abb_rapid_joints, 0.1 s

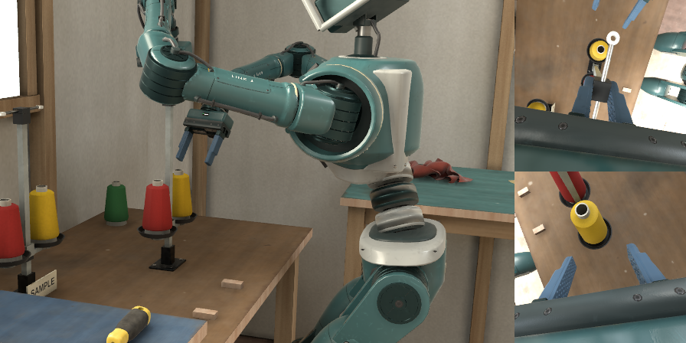R joints 108 49 -110 118 -76 44 -11, 426 -69 225, 15 56 -81, 97 -26 0, 74. L joints 103 32 -71 95 111 -100 -21, 434 78 383, -1 -26 -96, -100 0 1, 21. Torso joints 352. Base. Camera -166 1551 550, 25 -95 -20, -96 -27 4
T_ROB_R: MoveAbsJ [108.1,48.7,-110.0,118.4,-75.8,43.9,-11.2], vmax, fine, tool0;
T_ROB_R: g_MoveTo 73.7;
T_ROB_L: MoveAbsJ [103.0,31.9,-71.0,94.6,110.7,-100.3,-20.5], vmax, fine, tool0;
T_ROB_L: g_MoveTo 21.0;
Set_torso [352.5];
Set_base [0.0,0.0,0.0];

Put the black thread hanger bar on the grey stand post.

T_ROB_L: MoveAbsJ [102.4,32.2,-71.1,95.2,110.3,-99.9,-20.5], vmax, fine, tool0;
T_ROB_L: g_MoveTo 0.0;
